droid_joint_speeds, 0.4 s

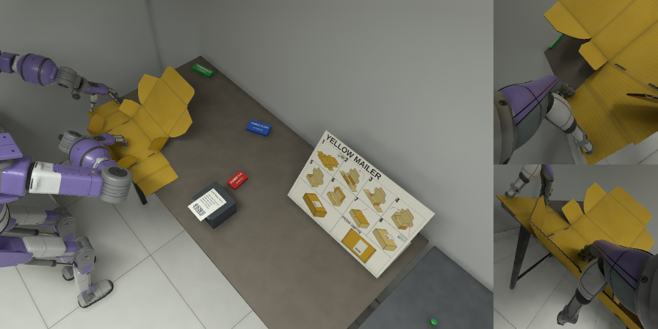R joints 87 31 -101 127 13 -85 92, 392 -5 809, 6 1 -100, 98 20 6, 96, tips 15 -20 118, 21 114 119, 3 111 122, -13 115 117. L joints 81 62 -78 112 39 -58 53, 498 242 818, -6 6 -100, -99 12 7, 96, tips 15 12 123, 21 -107 124, 4 -109 124, -13 -107 122. Torso joints 421. Base. Camera 206 -1082 2026, 38 45 -81, 76 -65 0

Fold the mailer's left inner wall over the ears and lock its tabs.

[-0.01, -0.01, 0.00, -0.01, -0.01, 0.00, 0.00, 0.00, 0.000, 0.000, 0.000, 0.000, 0.000, 0.000, -0.001, 0.008, -0.001, 0.000, 0.000, 0.000, 0.13, 0.26, 0.07, 0.03, 0.44, 0.20, -0.57, 0.00, 0.000, 0.000, 0.000, 0.000, 0.002, 0.001, 0.000, -0.002, -0.001, 0.000, 0.000, 0.000, 0.000, 0.000, 0.000, 0.000]
